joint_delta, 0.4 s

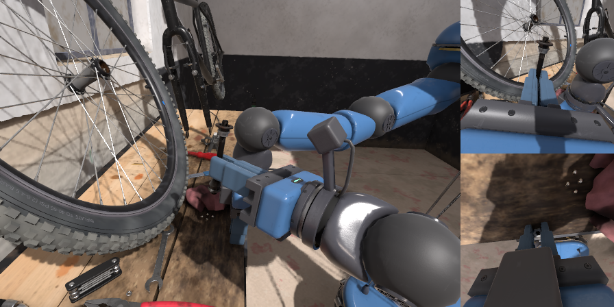R joints -33 75 25 -3 -95 30, 673 156 13, 11 1 -99, 5 -100 0, 16. L joints 22 35 102 69 -70 131, 699 250 211, 77 -64 2, -63 -76 -17, 7. Torso joints 411. Camera 680 560 373, 3 -91 -41, -100 -4 3

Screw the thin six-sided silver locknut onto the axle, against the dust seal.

R501494529500480488484 L500500501500500501493
